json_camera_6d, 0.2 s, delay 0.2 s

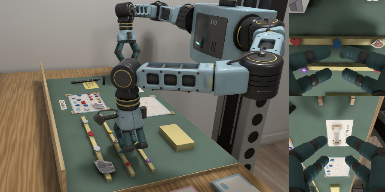R -75 -163 1248, 5 99 14, 93 -10 37, 28, tips 19 -22 131, 19 22 131, -19 22 131, -19 -22 131. L -40 149 758, 1 92 40, -38 -37 85, 14, tips 19 15 110, 19 -16 110, -19 -15 109, -19 15 109. Base. Camera 451, 5 -93 -37
{"right": {"position": [-0.075, -0.163, 1.248], "rotation": [-0.376, -0.113, 0.920, 0.925, -0.100, 0.366], "gripper": 0.028, "thumb": [0.019, -0.022, 0.131], "index": [0.019, 0.022, 0.131], "middle": [-0.019, 0.022, 0.131], "ring": [-0.019, -0.022, 0.131]}, "left": {"position": [-0.040, 0.149, 0.758], "rotation": [-0.926, 0.159, -0.341, -0.377, -0.367, 0.851], "gripper": 0.014, "thumb": [0.019, 0.015, 0.110], "index": [0.019, -0.016, 0.110], "middle": [-0.019, -0.015, 0.109], "ring": [-0.019, 0.015, 0.109]}, "base": [0.000, 0.000, 0.000]}

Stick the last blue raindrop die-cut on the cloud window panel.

{"right": {"position": [-0.075, -0.163, 1.248], "rotation": [-0.376, -0.113, 0.920, 0.925, -0.100, 0.366], "gripper": 0.028, "thumb": [0.019, -0.023, 0.132], "index": [0.019, 0.022, 0.131], "middle": [-0.019, 0.022, 0.131], "ring": [-0.019, -0.022, 0.131]}, "left": {"position": [-0.040, 0.158, 0.762], "rotation": [-0.926, 0.159, -0.341, -0.376, -0.367, 0.851], "gripper": 0.014, "thumb": [0.019, 0.015, 0.110], "index": [0.019, -0.016, 0.110], "middle": [-0.019, -0.014, 0.109], "ring": [-0.019, 0.015, 0.109]}, "base": [0.000, 0.000, 0.000]}
